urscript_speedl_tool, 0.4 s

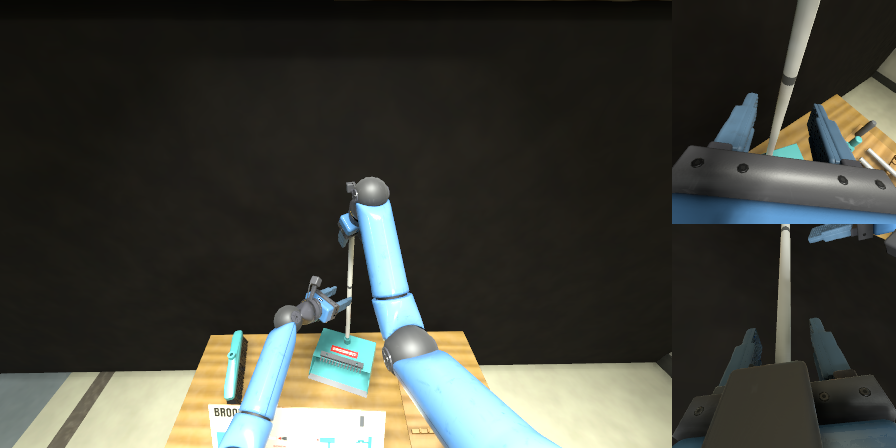R 47 462 604, -13 88 46, -88 11 -45, 56. L 14 687 577, 63 38 68, 73 0 -68, 56. Base. Head 0 34. Camera 1075, 0 57 82, 100 0 0

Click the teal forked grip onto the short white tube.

speedl(in_tool([0.131, 0.002, -0.023, 0.22, -0.47, -0.28]), a=5) # right
rq_move(114) # right
speedl(in_tool([0.000, 0.000, 0.000, 0.00, 0.00, 0.00]), a=5) # left
rq_move(102) # left
set_base([0.000, 0.000, 0.000])
set_head([0.00, 0.00])
